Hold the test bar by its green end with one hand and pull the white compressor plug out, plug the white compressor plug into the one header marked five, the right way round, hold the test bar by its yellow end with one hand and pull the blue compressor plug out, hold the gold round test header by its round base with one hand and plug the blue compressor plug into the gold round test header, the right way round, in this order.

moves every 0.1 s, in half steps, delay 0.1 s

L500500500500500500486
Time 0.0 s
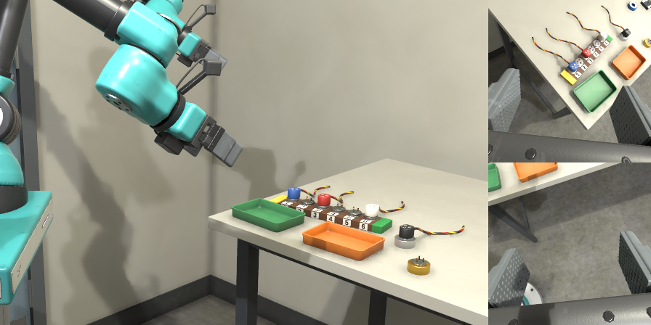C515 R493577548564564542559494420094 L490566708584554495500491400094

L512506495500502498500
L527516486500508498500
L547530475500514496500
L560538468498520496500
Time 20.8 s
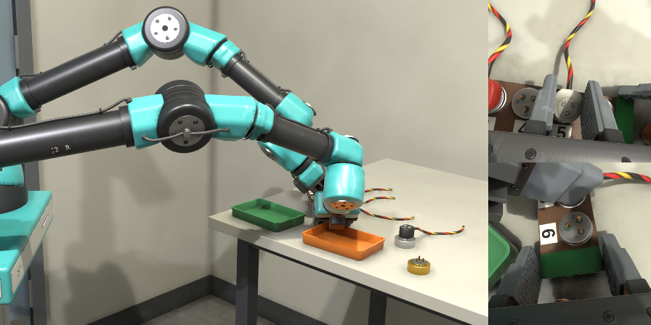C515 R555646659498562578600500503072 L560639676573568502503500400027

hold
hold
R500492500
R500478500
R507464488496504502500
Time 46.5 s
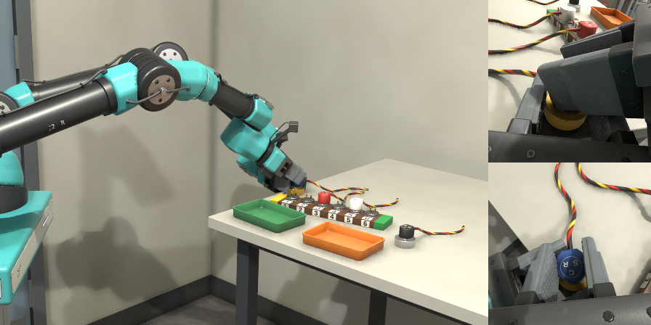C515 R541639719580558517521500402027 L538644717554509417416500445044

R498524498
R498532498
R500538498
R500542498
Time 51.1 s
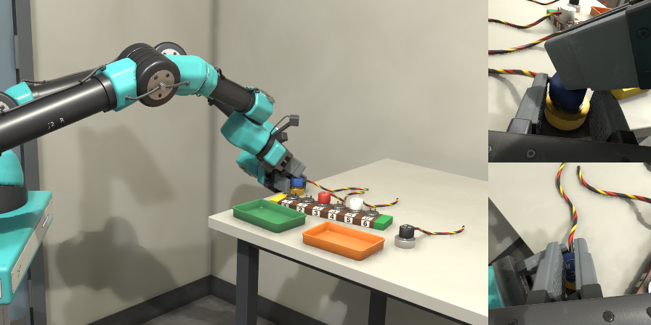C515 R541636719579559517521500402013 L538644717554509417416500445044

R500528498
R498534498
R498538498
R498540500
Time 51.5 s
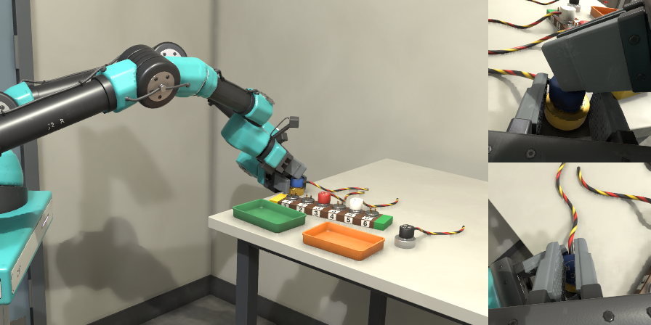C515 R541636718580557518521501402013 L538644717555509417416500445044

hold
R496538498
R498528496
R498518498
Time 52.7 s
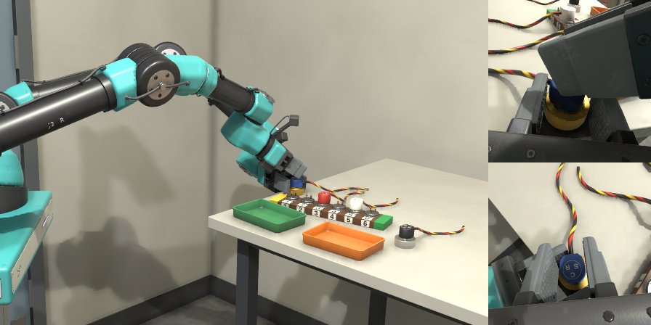C515 R541635718579559517521500402038 L538644717554509417416500445044

hold
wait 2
R500506502
R498514504
R498518502
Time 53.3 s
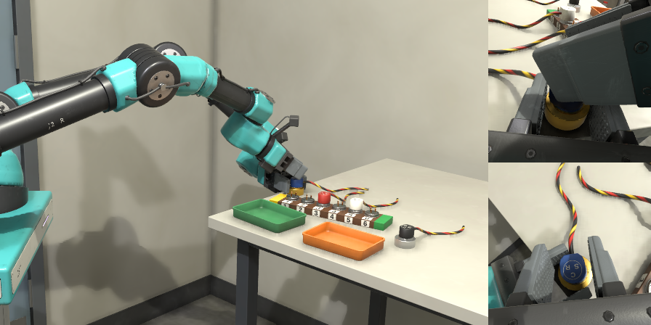C515 R541637719579559517521500402038 L538644717554509417416500445044

R500514500
R500510500
hold
R500502500
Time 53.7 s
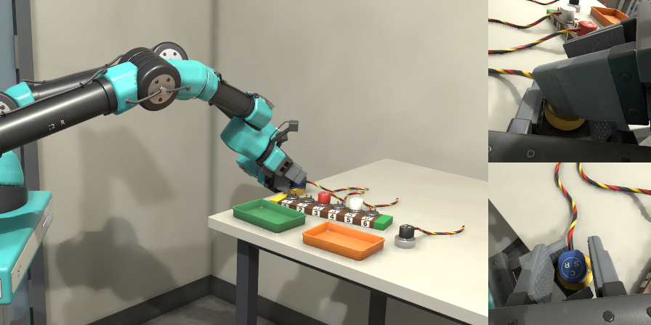C515 R540639719579559517521500402038 L538644717554509417416500445044

R500500500500500500462
hold
hold
hold
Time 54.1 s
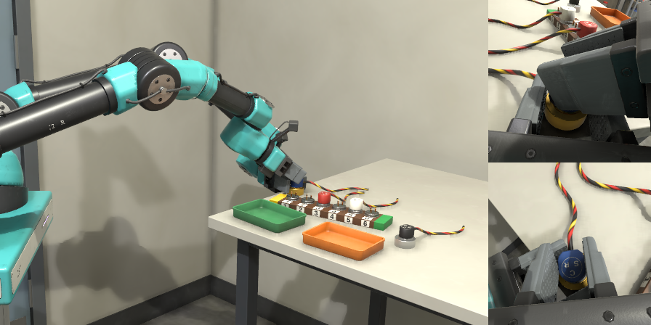C515 R540639719579559517521500402028 L538644717555509417416500445044

hold
R500498500
R500496500
R500492500
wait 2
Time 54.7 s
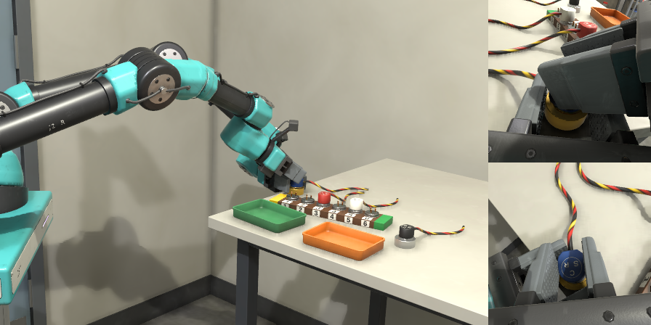C515 R540638719579559517521500402027 L538644717555508417416500445044

R500494500
hold
hold
L500500500
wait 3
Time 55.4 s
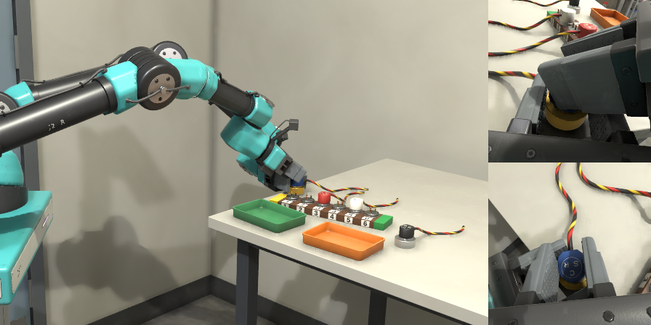C515 R541638719579559517521500402027 L538643717554509417416500445044

L500500500
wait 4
L500500500
hold
hold
hold
L500500500500500500514
hold
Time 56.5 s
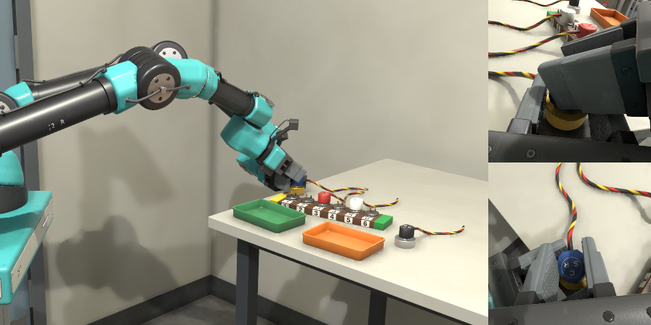C515 R541638719579559517521500402027 L538643717554509417416500445047

hold
hold
R500494500 L498500504
R500484500 L491504513
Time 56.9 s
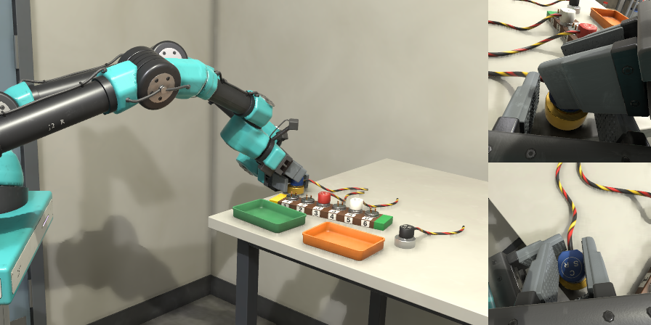C515 R541637719579559517521500402027 L538643717554509417416500445058

R504466496 L480506531
R511442483500498498500 L463500556
R520430463502496496500 L452488573
R532432440506494492500 L449474579
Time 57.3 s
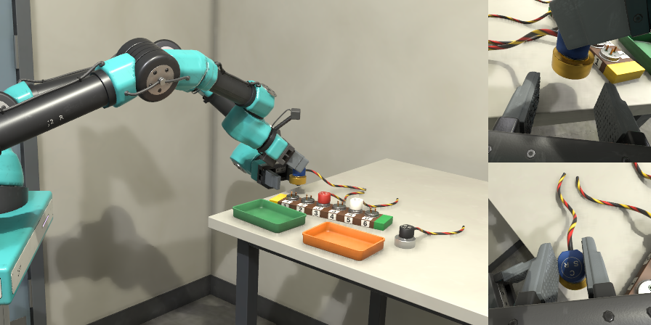C515 R543626715580557519522500403027 L530643728555509417416500445058

R537448424506492492500 L450458569502502502500
R539454417504490492500 L449440553506500506500
R539460411504490492500 L442434538513498509500
R541468411506490492500 L427442526517498515500
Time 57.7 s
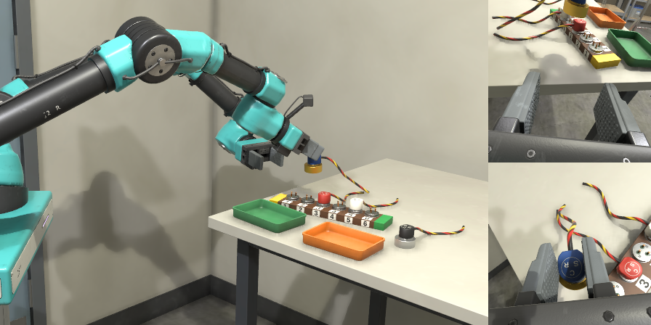C515 R551616697582551526529502404027 L519631741555515418417499445058

R541472411506490494500 L415456523521498521500
R541476409504490494500 L407466524527498520500
R540480407504490496500 L403472524529496520500
R540488407504490496500 L401480526529496520500
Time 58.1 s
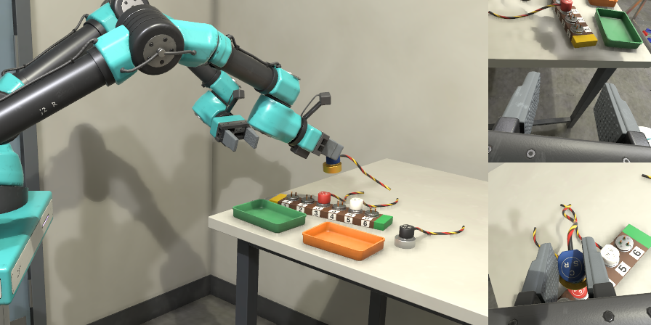C515 R560611678581546535537505407027 L499623746553537424419498442058

R542492405502492498500 L401486526529496520500
R542496405502492498500 L401494526529496518500
R543500409502490498500 L413500523525496517500
R541504409500490500500 L431504518519498513500
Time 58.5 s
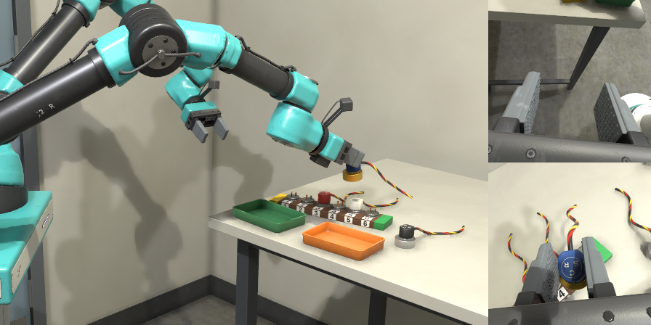C515 R569610658579545541544506410027 L478621751550558436421499439058

R542508403498492500500 L453506511515500509500
R541512409498492502500 L480504505
R542518407496494504500 L496502500502500502500
R542524407494494504500 L500502500
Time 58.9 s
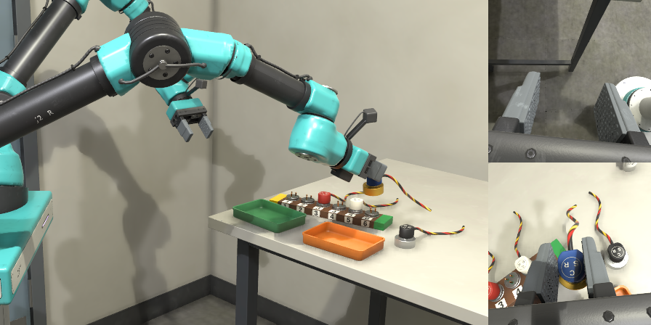C515 R578613637576547546549505413027 L472622753547564440421500438058

R540528407494496504500 L500500500
R539532411494496504500
R541538411492496504500
R539544413492498506500
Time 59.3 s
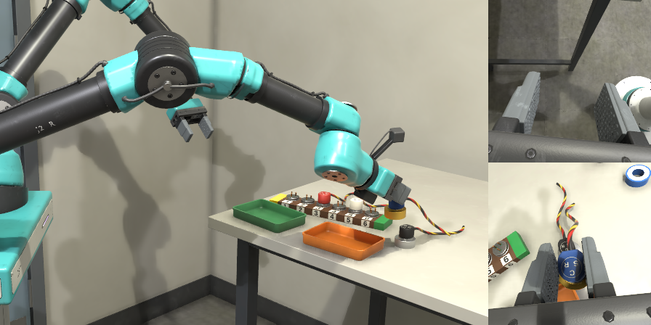C515 R587620617572552546552503415027 L472622753547564440421500439058

R535548416490500507500
R529552422490500507500
R522554439492500506500
R512554467
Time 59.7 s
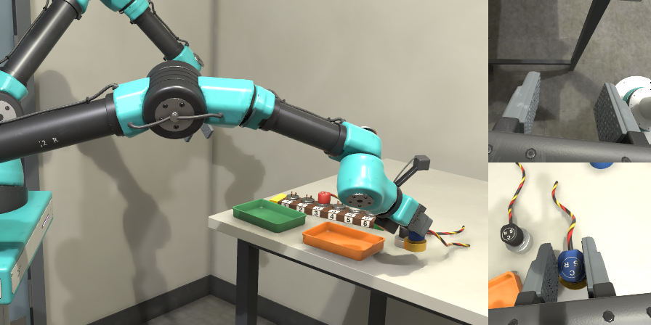C515 R594632601569559543553500415027 L472622753547564440421500439058

R503546490
R500530498
R500518498
hold
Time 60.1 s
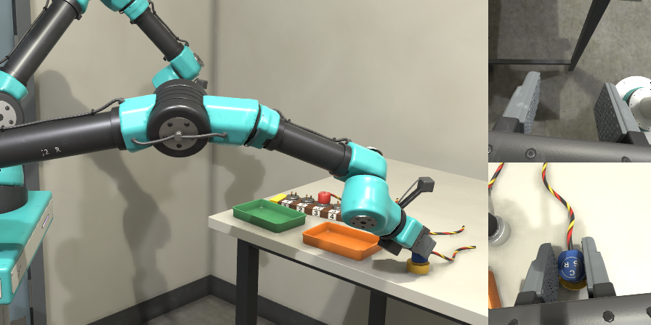C515 R594639599569559543553500415027 L472622753547564440421500439058

R500502500
hold
hold
R500502500500500500523
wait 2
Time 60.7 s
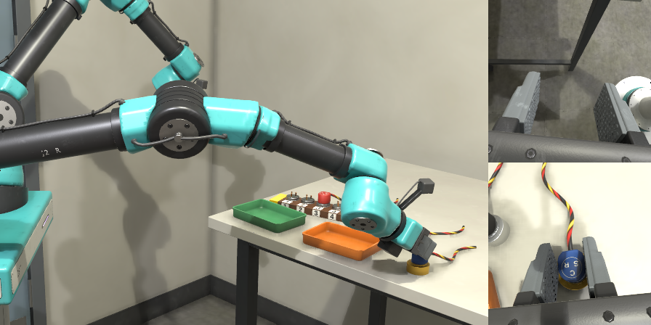C515 R594639599569558543553500415038 L472622753547564440421500439058

hold
hold
hold
R500496500
R500488500
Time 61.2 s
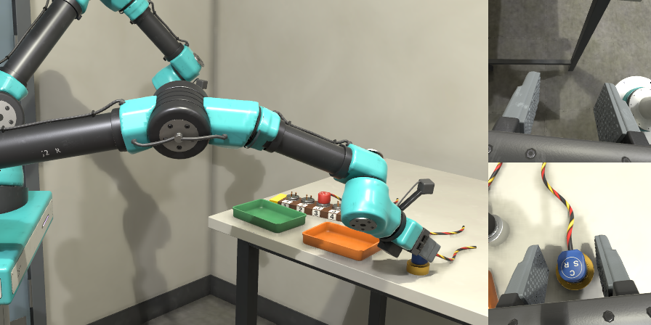C515 R594639599569559543553500415050 L472622753547564440421500439058

R494474500
R480456499500500502500
R462446498500500502530
R446446497
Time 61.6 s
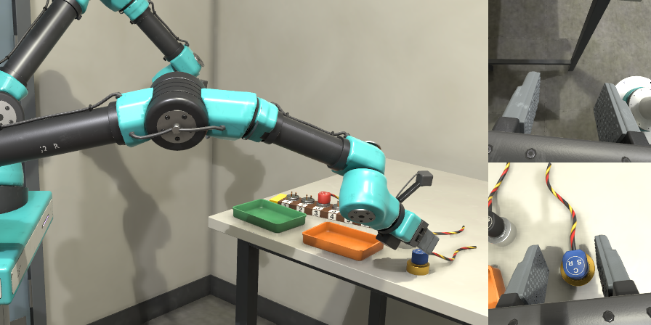C515 R591632599569559543553501415050 L472622753547564439421500439058

R434448496
R432448494
R438454496
R452466497500500500500
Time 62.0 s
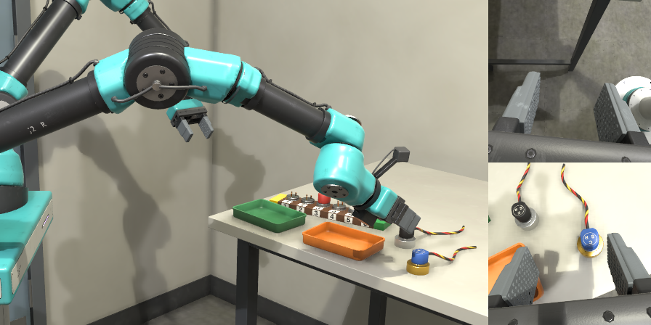C515 R578621598569559543552501415080 L472622753547564439421500439058

R468478498
R486494499
hold
hold
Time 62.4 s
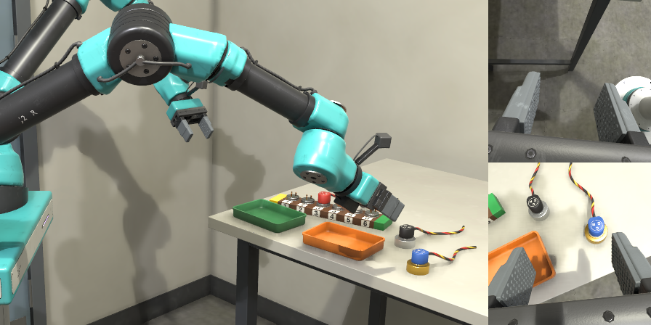C515 R572617598569559543552500415080 L472622753547564440421500439058

hold
hold
hold
hold
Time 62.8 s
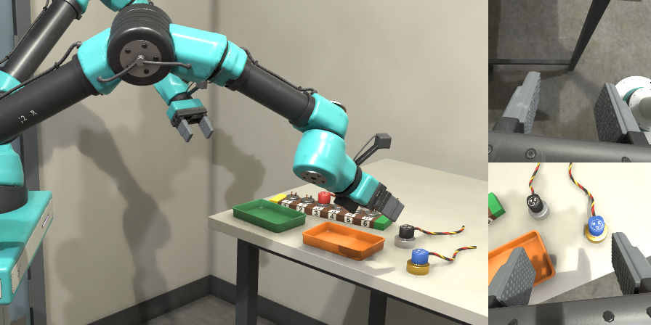C515 R572617598569559543552500415080 L472622753547564440421500439058

hold
hold
hold
hold
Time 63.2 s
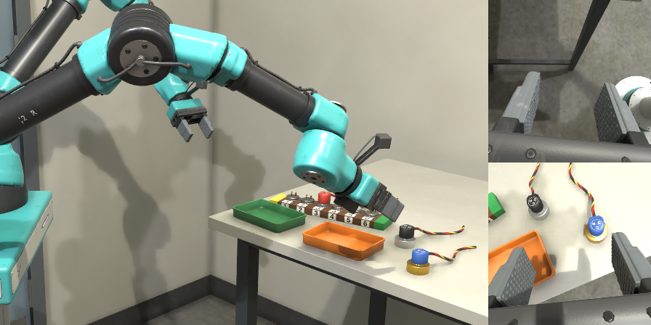C515 R572617598569559543552500415080 L472622753547564440421500439058

done
